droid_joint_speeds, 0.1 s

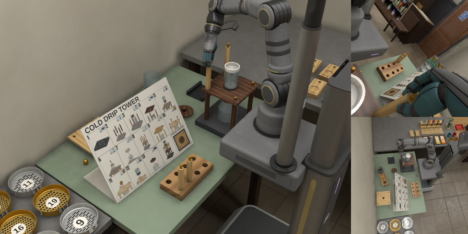R joints 23 10 2 103 30 91 -130, 374 -32 309, -1 2 -100, -23 97 2, 14, tips 13 26 105, 18 52 105, 3 53 105. Torso joints 575. Base. Camera -425 1202 1237, 48 -61 -63, -79 -61 -1

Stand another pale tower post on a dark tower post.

[0.00, 0.00, 0.00, 0.00, 0.00, 0.00, 0.00, 1.00, -0.015, -0.081, 0.020, 0.009, 0.048, 0.029, -0.002, 0.024, 0.018, 0.000, 0.000, 0.000, 0.00]
